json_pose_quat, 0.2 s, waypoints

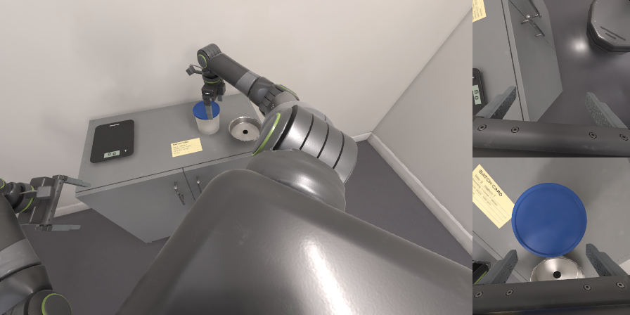R 479 -600 930, -1 0 -100, 21 -98 0, 109. L 603 -47 921, -10 -36 -93, -47 84 -27, 110. Camera 91 -68 1474, 28 -52 -81, -88 -48 0
{"right": {"position": [0.479, -0.600, 0.930], "rotation": [0.001, -0.994, -0.105, 0.003], "gripper": 0.109}, "left": {"position": [0.603, -0.047, 0.921], "rotation": [0.094, 0.231, -0.955, 0.163], "gripper": 0.110}}

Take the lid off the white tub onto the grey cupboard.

{"right": {"position": [0.483, -0.598, 0.915], "rotation": [0.000, -0.994, -0.105, 0.003]}, "left": {"position": [0.603, -0.048, 0.921]}}
